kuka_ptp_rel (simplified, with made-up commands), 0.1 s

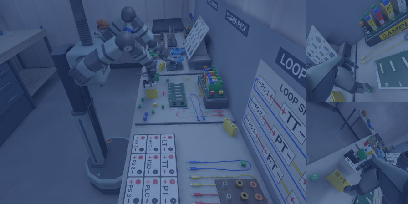R joints 125 5 38 108 -3 -15 -76, 402 59 131, 0 0 -100, -7 100 0, 34, tips 13 7 105, 12 71 105, 5 36 62, -8 34 56. L joints 137 -11 0 108 16 0 39, 550 230 145, 0 -1 -100, -83 -55 0, 33, tips 13 -8 105, 13 -71 105, 5 -36 63, -8 -34 56. Torso joints 786. Base. Camera 511 -1071 796, -7 80 -59, 100 4 -7

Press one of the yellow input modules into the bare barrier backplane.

R: PTP_REL {A1 -0.64, A2 -0.23, A3 -0.26, A4 -0.21, A5 -0.15, A6 0.41, A7 -0.32}
R: GRIP(34.7)
L: GRIP(32.6)
